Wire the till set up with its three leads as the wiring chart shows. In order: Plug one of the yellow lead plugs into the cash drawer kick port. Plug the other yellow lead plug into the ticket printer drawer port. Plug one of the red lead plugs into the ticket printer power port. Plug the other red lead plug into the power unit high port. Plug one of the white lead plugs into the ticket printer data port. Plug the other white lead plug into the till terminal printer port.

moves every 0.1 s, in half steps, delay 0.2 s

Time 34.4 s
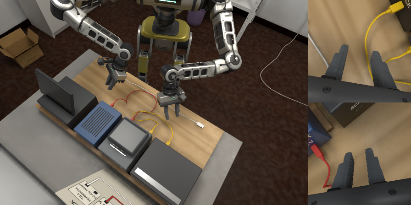C561 R446702391453587483467501595020e412621424 L533702344522587455410500456038e587663394

R475504583502558500500 L591504502500446498500e530504509
R475504583502558500500 L585508499500450500500
R475504583500558502500 L574516496500458500500
R477502583500558502500 L556522495500470500500
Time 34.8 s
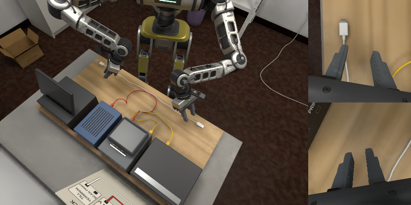C561 R441702407451587502505500600020e407624429 L550703344536587465431500428038e594664396

R478502582500558500500 L534524495
R480506576500552500500 L515518494500496500500
R478514568500544500500
R479522550502532500500
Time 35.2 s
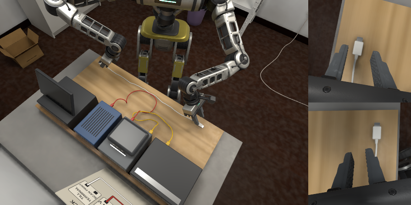C561 R436704427456587524549501587020e400627439 L558708343540587471442500419038e597666398

R484526529500516500500
R492520511
R497508505 L500500500
hold
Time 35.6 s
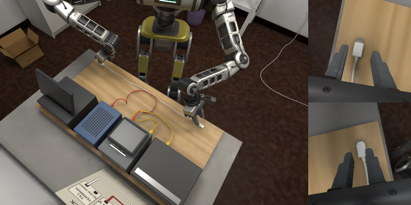C561 R433708432459587529558501581020e396630445 L558708343540587471442500419038e596666398

R500500500
hold
R500506500500500500517 L502506500
R496516503 L504516497
R493526505 L507528495
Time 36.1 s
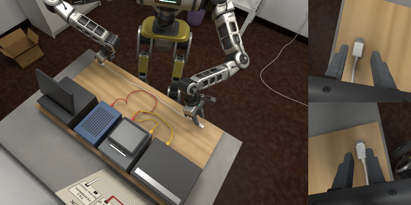C561 R433708432459587529558501581029e396630445 L558708343540587471442500419038e597666398

R491532506 L507534495
R493532505 L508532497
R495526505 L506524497
R497514505 L506514497
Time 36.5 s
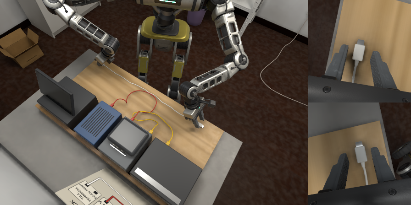C561 R431715434459587529558500581037e396633445 L560715342540587471442500419038e597668400

R498506502 L502506498
hold
hold
hold
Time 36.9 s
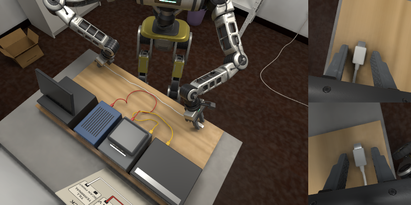C561 R431717434459587529558501581037e396634446 L560717342540587471442500419038e597669400

R500500500502500500462 L500500500500500500462
hold
R500500500500500500500
hold
hold
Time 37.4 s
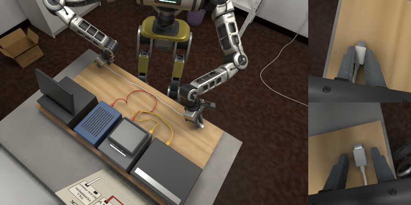C561 R431717434459587529558500581018e396634445 L560717342540587471442500419017e597669400

hold
R502490498 L498490502
R505472495 L493472505
R508456485500490500500 L477456506500510500500
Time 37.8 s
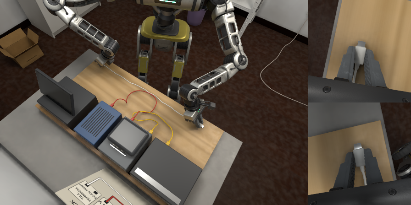C561 R431715434459587529558500581016e396634446 L560715342540587471442500419017e597669400

R504448473500472500500 L455448507500526500500e492478485
R498458462500458500500 L434458508500540500500e487478484
R493480455500450500500 L422478506500550500500
R491494453500444500500 L418494505500556500500
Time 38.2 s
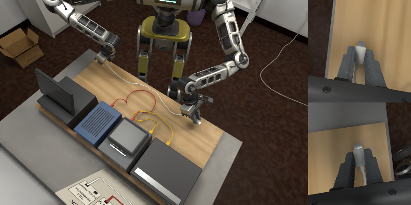C561 R431706427454587519538500592016e397629445 L549706344533587463425500434017e595665397

R491498453500442500500 L416498505500558500500
R491498453500442500500 L416498505500558500500
R491498453500442500500 L414498505500558500500
R491498453500444500500e490506524 L414498507500558500500e480488489
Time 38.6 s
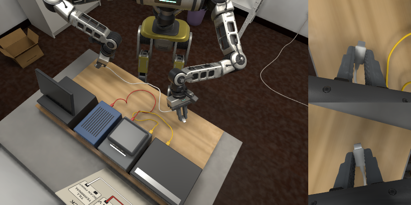C561 R429705418450587501501500600016e397628444 L533705345517587453406500466017e591664396

R493498453500444500500e485518533 L414498509500558500500
R493498455500442500500e484514539 L416496509500556500500
R495496454500442500500 L416496509500556502500
R495496454500442500500 L417498511500558502500
